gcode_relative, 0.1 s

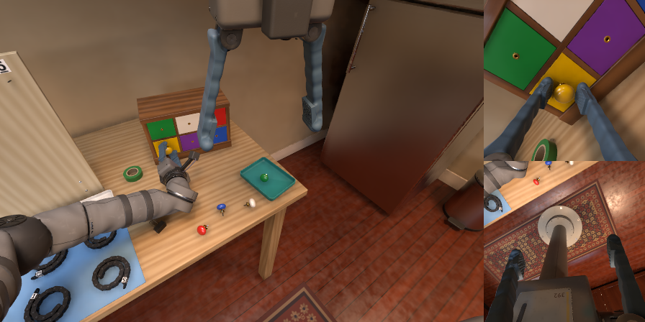R 327 -94 1255, 0 0 -100, 5 -100 0, 124. L 766 99 870, 98 15 -13, -4 -51 -86, 35. Camera 100 -18 1430, 70 -16 -70, -22 -98 0

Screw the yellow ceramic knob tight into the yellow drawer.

T2 G91 G1 X-0.5 Y0.0 Z-0.1 A-11.7 B-1.4 C1.6 S34.7
